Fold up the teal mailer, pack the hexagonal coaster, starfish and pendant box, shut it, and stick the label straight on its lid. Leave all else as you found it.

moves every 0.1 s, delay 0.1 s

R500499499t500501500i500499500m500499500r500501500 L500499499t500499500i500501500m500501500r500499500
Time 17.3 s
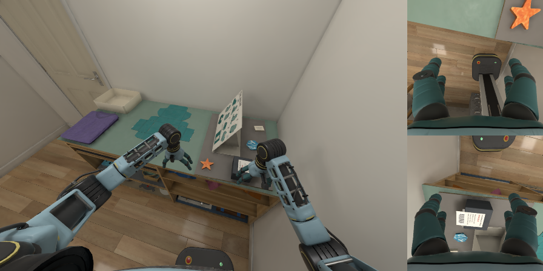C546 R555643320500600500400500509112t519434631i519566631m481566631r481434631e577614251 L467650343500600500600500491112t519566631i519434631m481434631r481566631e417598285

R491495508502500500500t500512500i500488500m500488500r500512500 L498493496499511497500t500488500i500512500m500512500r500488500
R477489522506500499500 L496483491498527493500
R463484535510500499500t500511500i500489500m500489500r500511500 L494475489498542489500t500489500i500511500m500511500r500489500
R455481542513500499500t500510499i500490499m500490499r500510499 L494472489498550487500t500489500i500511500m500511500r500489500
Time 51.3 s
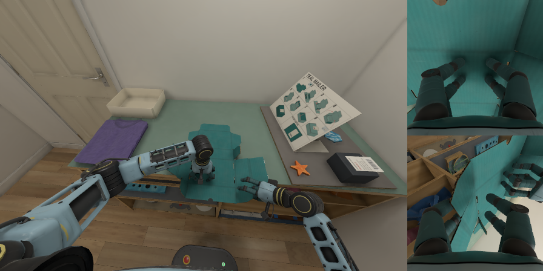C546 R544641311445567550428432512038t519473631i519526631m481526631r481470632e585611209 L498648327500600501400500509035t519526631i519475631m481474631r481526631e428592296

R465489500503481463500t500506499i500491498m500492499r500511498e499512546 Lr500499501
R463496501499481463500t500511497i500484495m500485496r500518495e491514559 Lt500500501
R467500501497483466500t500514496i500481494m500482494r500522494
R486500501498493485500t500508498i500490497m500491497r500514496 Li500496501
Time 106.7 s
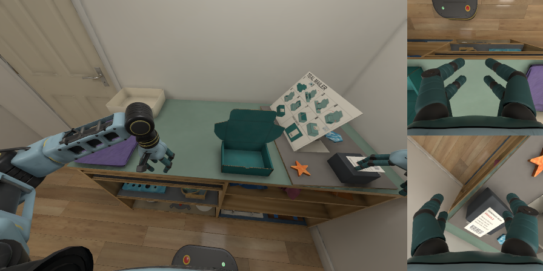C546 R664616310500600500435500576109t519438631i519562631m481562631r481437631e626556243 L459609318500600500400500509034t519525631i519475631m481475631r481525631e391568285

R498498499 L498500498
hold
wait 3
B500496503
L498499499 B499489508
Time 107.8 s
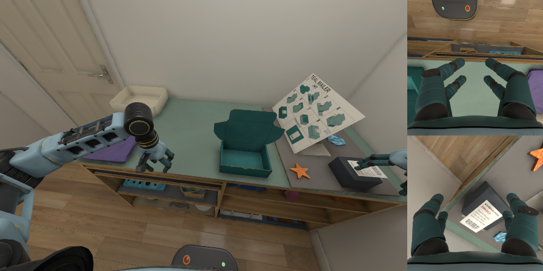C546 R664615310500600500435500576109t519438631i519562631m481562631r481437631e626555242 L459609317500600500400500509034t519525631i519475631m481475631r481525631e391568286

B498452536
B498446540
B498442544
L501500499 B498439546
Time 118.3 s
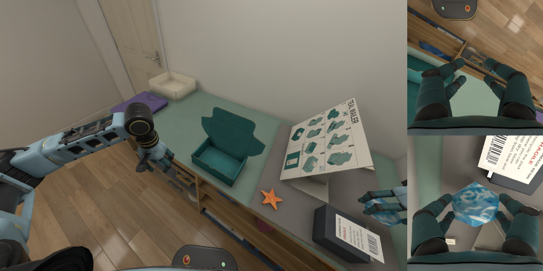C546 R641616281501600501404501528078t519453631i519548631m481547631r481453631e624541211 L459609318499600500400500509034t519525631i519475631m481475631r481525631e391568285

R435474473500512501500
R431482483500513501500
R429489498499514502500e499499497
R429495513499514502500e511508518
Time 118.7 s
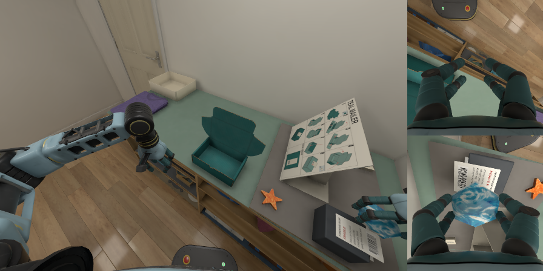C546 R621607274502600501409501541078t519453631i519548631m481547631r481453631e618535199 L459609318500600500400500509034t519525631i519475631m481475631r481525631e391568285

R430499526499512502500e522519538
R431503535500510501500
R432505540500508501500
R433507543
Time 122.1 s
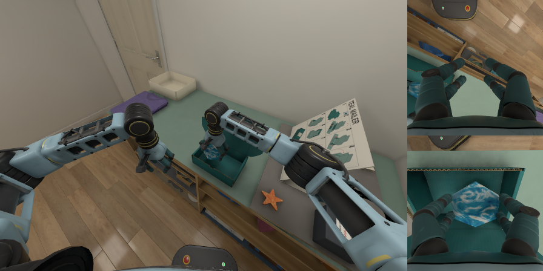C546 R511627347500600500418500558078t519453631i519548631m481547631r481453631e567574294 L459610317500600500400500509034t519525631i519475631m481475631r481525631e391568284

R505528502
R506537504
R505537504
R504532503
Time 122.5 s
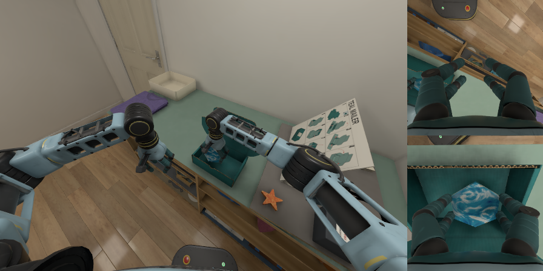C546 R513636348500600500418500558078t519453631i519548631m481547631r481453631e566576294 L459610317500600500400500509034t519525631i519475631m481475631r481525631e391568284

R503528501
R502523500
R501518499
R501511499
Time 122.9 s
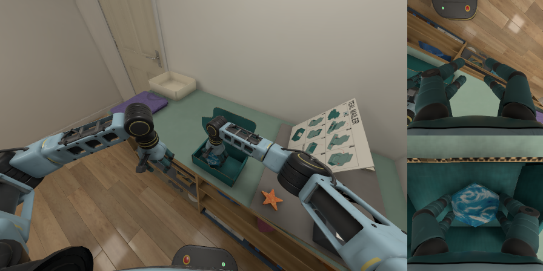C546 R513646349500600499418501558078t519453631i519548631m481547631r481453631e564580292 L459610317500600500400500509034t519525631i519475631m481475631r481525631e391568284

R501505499
hold
hold
hold
Rt500506500i500490500m500490500r500510500e500496502
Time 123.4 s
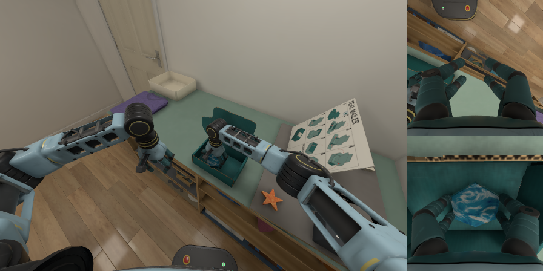C546 R513648349500600500418500558078t519453631i519548631m481547631r481453631e563581292 L459610317500600500400500509034t519525631i519475631m481475631r481525631e391568284

R501498499t500499500i500499500m500500499r500499500
R501496499t500498500i500502500m500502500r500498500
R501493499t500496500i500504500m500504500r500496500
R500480497t500492500i500508500m500508500r500493500
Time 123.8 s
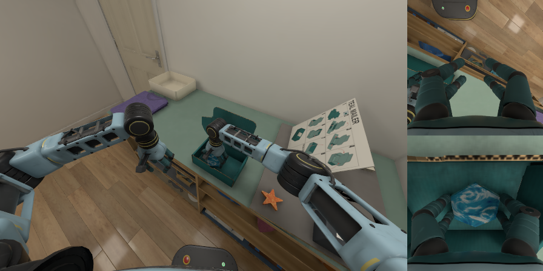C546 R513647349500600500418500558082t519451631i519550631m481549631r481451631e564580292 L459609317500600500400500509034t519525631i519475631m481475631r481525631e391568284

R499465494m500506500
R502453489t500495500i500504500
R508449483500501500500t500499500r500498500
R521454474500502500500
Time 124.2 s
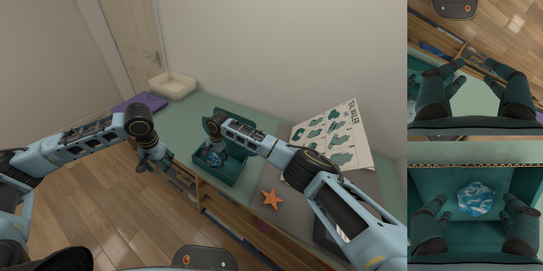C546 R513636347500600501418500558096t519444631i519556631m481555631r481445631e567577293 L459609317500600500400500509034t519525631i519475631m481475631r481525631e392568284

R535462466499503500500
R549474458499504500500
R557483453499505500500e564499472
R562491450499506500500e565498464
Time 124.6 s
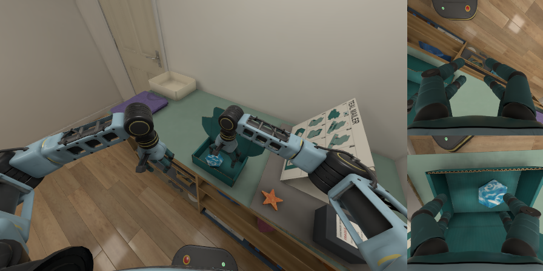C546 R525624337500600501420499561096t519444631i519556631m481555631r481444631e583575290 L459609317500600500400500509034t519525631i519475631m481475631r481525631e391568284

R564495448498506499500
R564499447498506499500
R563502447498506499500
R562506448498506500500
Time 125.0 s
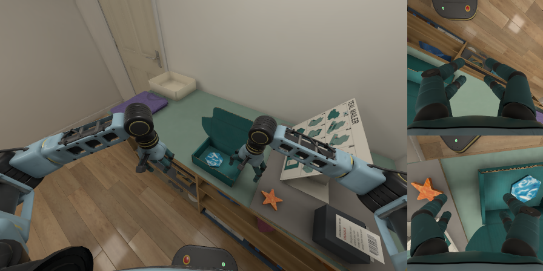C546 R545623320500600502425499566096t519444631i519556631m481555631r481444631e604575276 L459610317500600500400500509034t519525631i519475631m481475631r481525631e391568284

R561510449498506500500
R560513450498505499500
R555514453
R538510467
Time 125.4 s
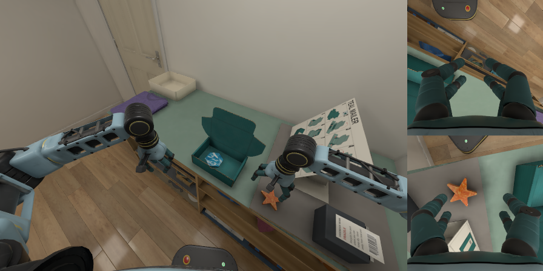C546 R565626304500600501429499570096t519444631i519556631m481555631r481444631e620569255 L459610317500600500400500509034t519525631i519475631m481475631r481525631e391568284

R520506482499501500500
hold
hold
hold
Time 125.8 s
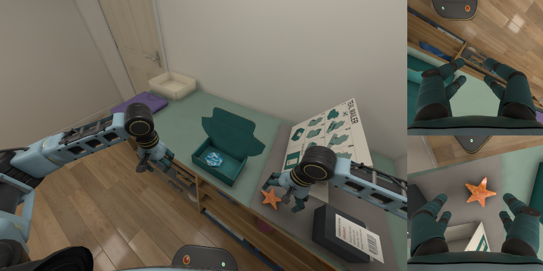C546 R572628298500600500430499571096t519444631i519556631m481555631r481444631e625563244 L459610318500600500400500509034t519525631i519475631m481475631r481525631e391568285

hold
R499515498t500512500i500488500m500487500r500512500
R498530498500501500500
R498539498t500512500i500488500m500487500r500512500
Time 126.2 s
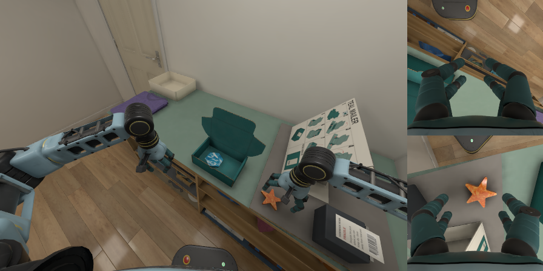C546 R572632298500600500430500571080t519453631i519549631m481548631r481452631e625565244 L459610318500600500400500509034t519525631i519475631m481475631r481525631e391568285

R498537499t500502500i500497500m500497500r500502500
R499531499t500506500i500491500m500491500r500509500
R499525498t500502500i500497500m500497500r500503500
R500515498t500507500i500491500m500490500r500509500
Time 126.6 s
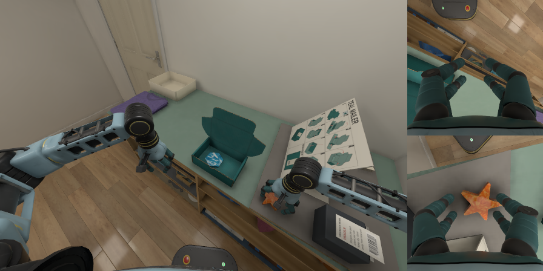C546 R572643298500600500430500572068t519458631i519542631m481541631r481458631e624568245 L459610317500600500400500509034t519525631i519475631m481475631r481525631e391568284

Rt500501500i500499500m500501500r500500499
R500502499t500499500i500501500r500499500
Rt500498500m500504500
Rm500504500
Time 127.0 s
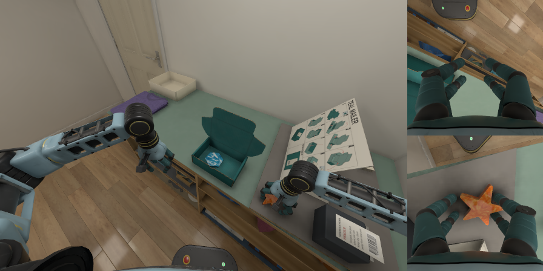C546 R572646298500600500430500572062t519461631i519539631m481539631r481460631e624570245 L459610318500600500400500509034t519525631i519475631m481475631r481525631e391568285

Rt500499500i500503500m500502500
Rt500512500i500488500m500488500r500512500
R500501499m500488500
Rt500512500m500488500
Rt500505500i500489500m500489500r500511500
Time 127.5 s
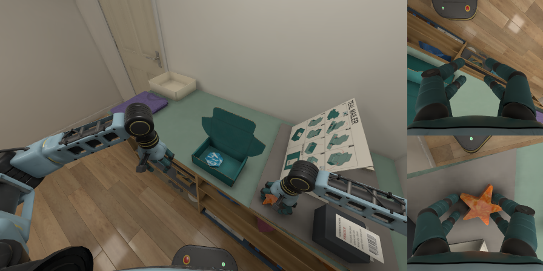C546 R572645298500600500430500572049t519468631i519533631m481533631r481467631e624570245 L459610318500600500400500509034t519525631i519475631m481475631r481525631e391568285

Ri500495499m500496499r500504499
Rt500507498i500489497m500490498r500510498
R500502499t500511497i500483496m500484496r500517496
Rt500511497i500483496
hold
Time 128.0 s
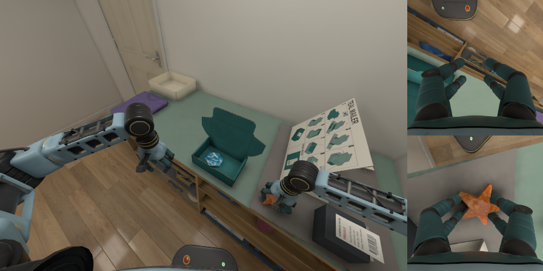C546 R572645298500600500430500572045t518470631i519531631m481531631r481468631e624570245 L459610318500600500400500509034t519525631i519475631m481475631r481525631e391568285

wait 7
R499495500
R499482500
R495468504
R489458509500499500500
R479456517500498500500e493499525
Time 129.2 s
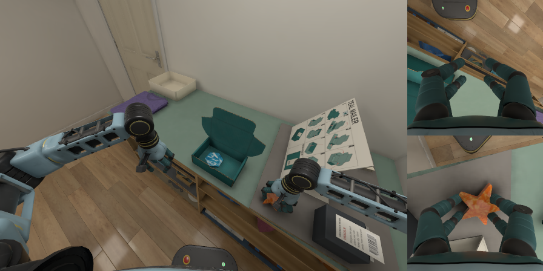C546 R571641298500600500430500572045t518470630i519531631m481531631r481469631e624569245 L459610317500600500400500509034t519525631i519475631m481475631r481525631e391568284

R468457527500497500500
R458463535500496499500
R449472541500495500500
R444481544500495500500
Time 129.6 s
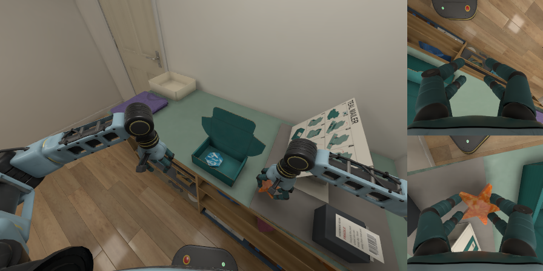C546 R563627306500600500428500570045t518471630i519531631m481531631r481469631e620570256 L459609318500600500400500509034t519525631i519475631m481475631r481525631e391568285

R440489546500495500500
R439495546501495500500
R439499546501495500500
R439502545501495500500
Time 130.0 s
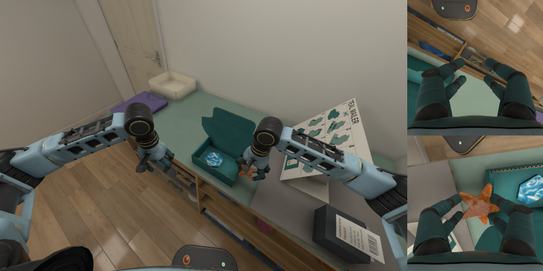C546 R544622321500600499425501566045t518471630i519531631m481531631r481469631e604575276 L459609317499600500400499509034t519525631i519475631m481475631r481525631e391568284

R441504543501494500500
R443507542502494500500e437494532
R447513542502495501500
R459514535502496501500
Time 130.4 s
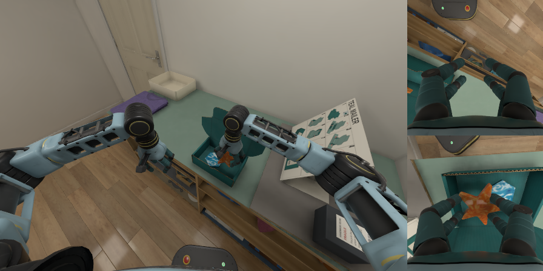C546 R524623336501600498420502561045t518471630i519531631m481531631r481469631e583575290 L459609317500600500400500509034t519525631i519475631m481475631r481525631e391568284

R475510522
hold
hold
hold
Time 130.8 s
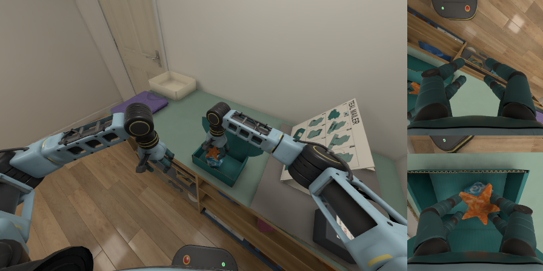C546 R513627345501600498418501558045t518471630i519531631m481531631r481469631e570574294 L459610317500600500400500509034t519525631i519475631m481475631r481525631e392568284

hold
R501500499501500500500
hold
R502507501
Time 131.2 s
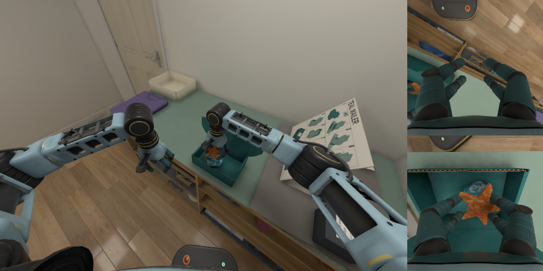C546 R513627346500600500418500558045t518471630i519531631m481531631r481469631e570574294 L459610317500600500400500509034t519525631i519475631m481475631r481525631e391568284

R504519503
R505529505
R505533504
R504530504
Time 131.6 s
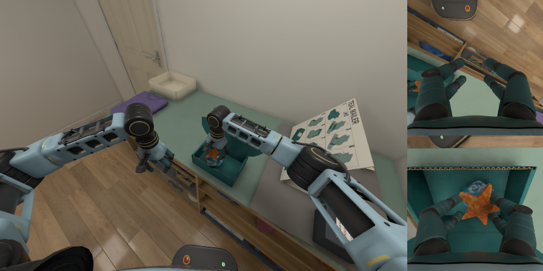C546 R514632347500600500418500558045t518471630i519531631m481531631r481469631e569575294 L459610317500600500400500509034t519525631i519475631m481475631r481525631e391568284

R503526502
R503521501
R502518499
R501513499
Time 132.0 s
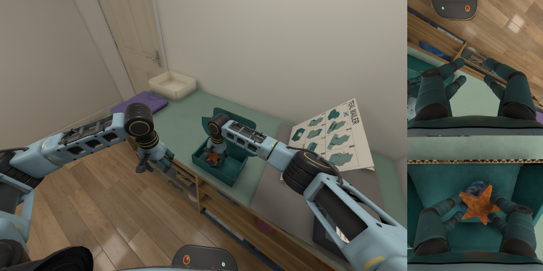C546 R515642348500600500418500558045t518471630i519531631m481531631r481469631e567579292 L459610317500600500400500509034t519525631i519475631m481475631r481525631e391568284

R501508498
hold
hold
R501499499t500507499i500487498m500488498r500512498
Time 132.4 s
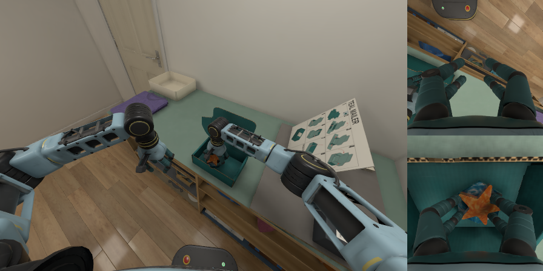C546 R515645348500600500418500558045t518471630i519531631m481531631r481469631e566580292 L459610317500600500400500509034t519525631i519475631m481475631r481525631e391568284

R501498499t500502499i500496499m500496499r500504499
R501497499t500499500i500501500m500501500r500499500
R500494499t500497500i500503500m500503500r500497500
R499480497t500495500i500505500m500505500r500495500
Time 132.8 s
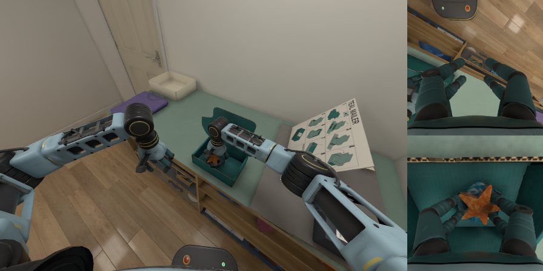C546 R515645348500600500418500558048t518469630i519533631m481532631r481468631e567580292 L459610317500600500400500509034t519525631i519475631m481475631r481525631e391568284

R499465494t500482500i500517500m500517500r500483500
R504454487t500476500i500522500m500523500r500477500e519484504
R513452479t500481500i500518500m500519500r500482500
R526456469
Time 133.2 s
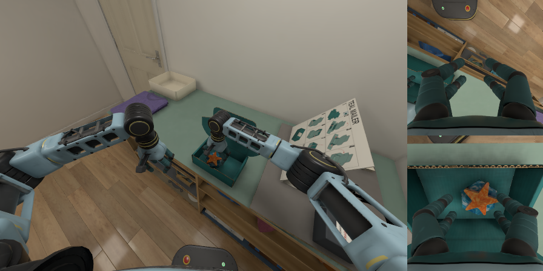C546 R515632345500600501418499558089t518447631i519552631m481551632r481448631e573576293 L459610317500600500400500509034t519525631i519475631m481475631r481525631e392568284

R539462460
R550469454499501500500m500501500
R557474451
R561478450
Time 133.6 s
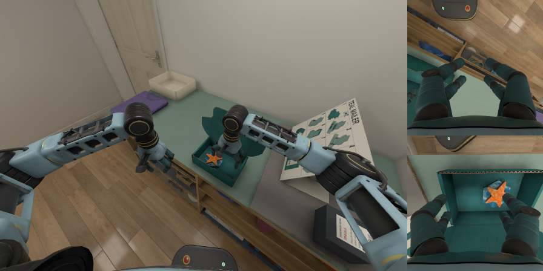C546 R527621334500600502419499558094t518445631i519555631m481555631r481445631e586574289 L459609317500600500400500509034t519525631i519475631m481475631r481525631e391568284

R562480449
R563480450
R563480450
R563480450
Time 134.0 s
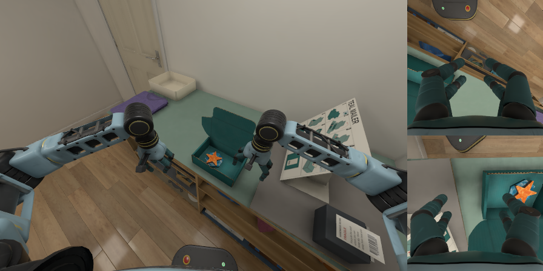C546 R547614318499600502419498558095t518445631i519555631m481555631r481445631e607572275 L459609317500600500400500509034t519525631i519475631m481475631r481525631e391568284

R563481450
R564481451
R565482452
R565482453
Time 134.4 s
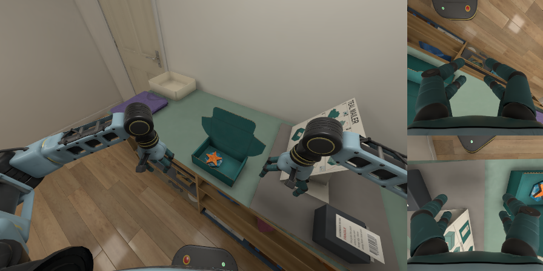C546 R568608302499600502419498558095t518445631i519555631m481555631r481445631e623564253 L459609317500600500400500509034t519525631i519475631m481475631r481525631e391568284

R565482453
R565482454e495450411
R566483454499499499500
R567486456499498500500
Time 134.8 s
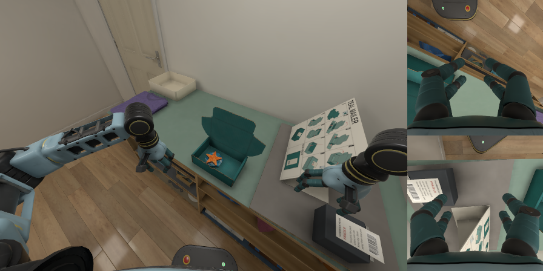C546 R590603287500600501419499558095t518445631i519555631m481555631r481445631e627546223 L459609318500600500400500509034t519525631i519475631m481475631r481525631e391568285

R568490458499497500500
R570495464499496499500
R571500473500495499500
R572505487501494498500
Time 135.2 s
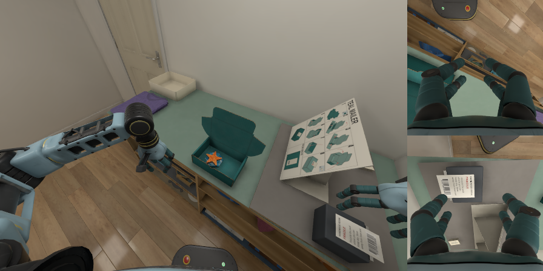C546 R612600275499600501416499555095t518445631i519555631m481555631r481445631e619536200 L459610318500600500400500509034t519525631i519475631m481475631r481525631e391568285

R572509502502493497500e505507507
R570514519504493496500
R566518532507494495500
R560523542510495493500
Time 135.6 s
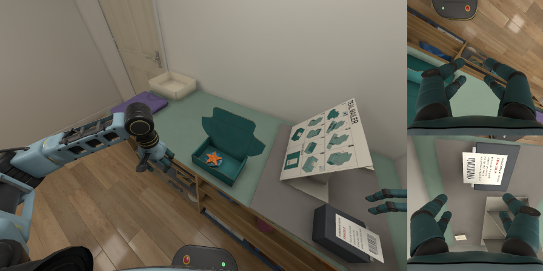C546 R635603277500600504412498548095t518445631i519555631m481555631r481445631e618536199 L459609318500600500400500509034t519525631i519475631m481475631r481525631e391568285

R554525548514495491500
R550527552517495489500
R548528554519496489500
R548528554520498489500
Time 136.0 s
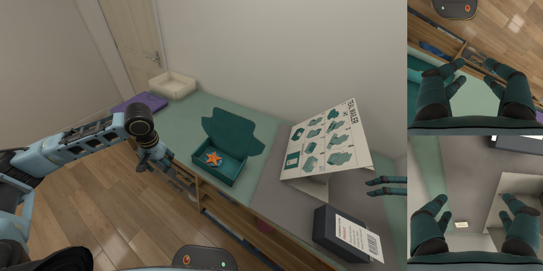C546 R653612293507598519410499543095t518445631i519555631m481555631r481445631e624542210 L459609318500600500400500509034t519525631i519475631m481475631r481525631e391568285

R550528553521499488500
R552528552521500488500
R554528551522501488500
R554527550522502488500
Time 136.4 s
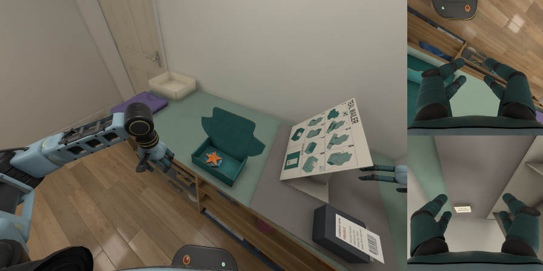C546 R670621312517590540409499541095t518445631i519555631m481555631r481445631e627549222 L459609318500600500400500509034t519525631i519475631m481475631r481525631e391568285

R552525546521503488500
R538518531515503491500
R521509516
R508502504
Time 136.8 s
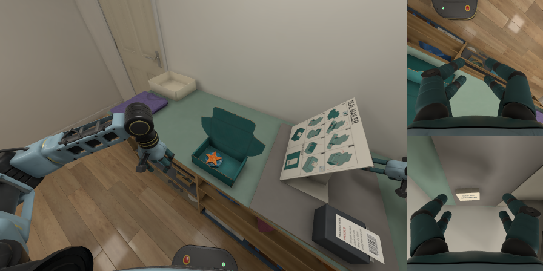C546 R685629326525578557409499542095t518445631i519555631m481555631r481445631e627558237 L458609317500600500400500509034t519525631i519475631m481475631r481525631e391568284

hold
hold
hold
hold
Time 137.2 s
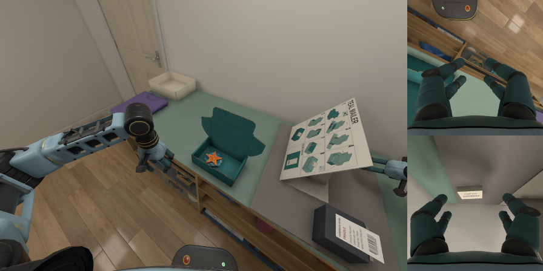C546 R687629327527577558410500543095t518445631i519555631m481555631r481445631e627559239 L459609318500600500400500509034t519525631i519475631m481475631r481525631e391568285

hold
R498499500
hold
R497499500
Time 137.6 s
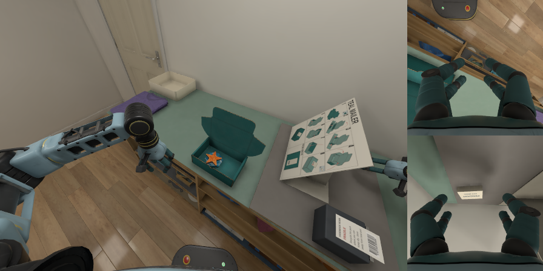C546 R687629327528577558410500543095t518445631i519555631m481555631r481445631e626559239 L458609317500600500400500509034t519525631i519475631m481475631r481525631e391568284

hold
hold
hold
B500499501
B500491505
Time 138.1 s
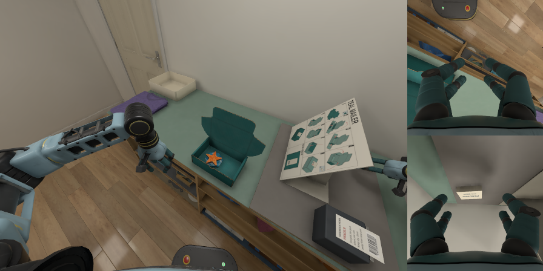C546 R686629327528577558410500543095t518445631i519555631m481555631r481445631e626559239 L459609317500600500400500509034t519525631i519475631m481475631r481525631e391568284

B500478513
B501466521
B501460524
B501462522
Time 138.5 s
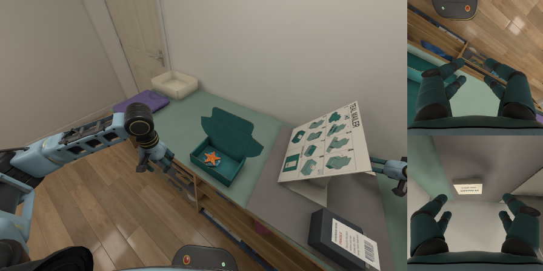C546 R687629327528577558410500543095t518445631i519555631m481555631r481445631e626559238 L459610318500600500400500509034t519525631i519475631m481475631r481525631e391568286

B501473516
B500488508
hold
hold
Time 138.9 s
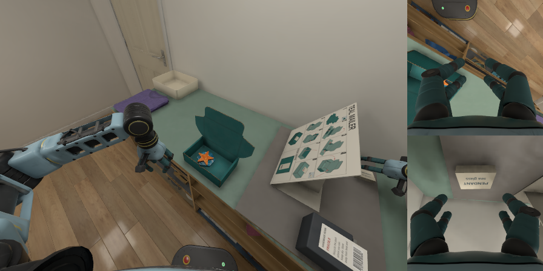C546 R685630327527577558410499543095t518445631i519555631m481555631r481445631e624559239 L457609317499600500400499509034t519525631i519475631m481475631r481525631e388568284

hold
hold
hold
hold
